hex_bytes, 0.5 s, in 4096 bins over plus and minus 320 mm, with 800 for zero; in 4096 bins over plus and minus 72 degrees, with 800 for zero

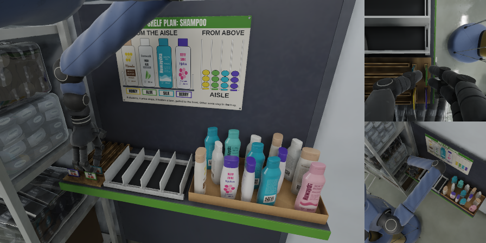R -353 514 677, 1 100 -1, -31 -1 -95, 12, tips 0 -18 176, 15 16 178, -15 16 178. Base. Camera 605, -1 45 90, 100 2 0

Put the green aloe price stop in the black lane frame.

7B28188168038017ABEC5800800800800800800800800800800800800
